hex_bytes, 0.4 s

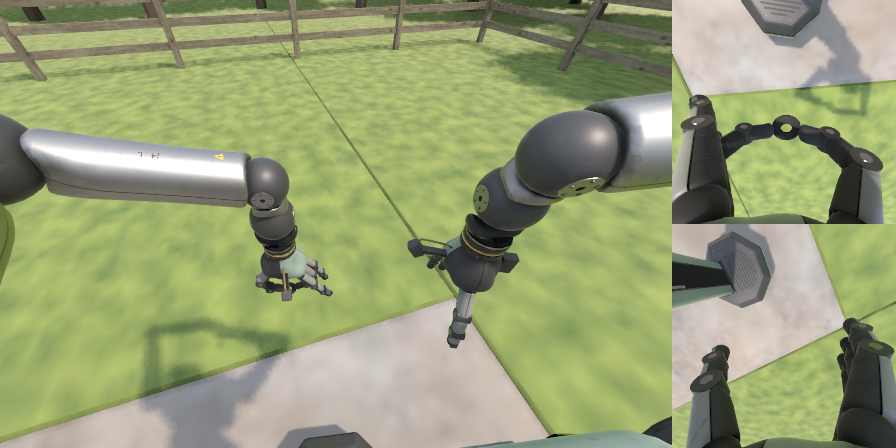R 203 435 234, -1 100 -1, 16 1 99, 126, tips 0 -75 145, 23 74 147, 0 74 147, -23 74 147. L -108 545 317, 0 100 0, -99 0 -14, 26, tips 0 25 129, 23 -87 141, 0 -18 131, -23 -83 143. Base. Head -6 46. Camera 1615, 0 72 69, 100 0 0

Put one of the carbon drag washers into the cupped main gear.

80B7F07FA80080080000080080080080080080080080080080080080080880C7FD800800800EA2800800800800800800800800800800800800690931951800800
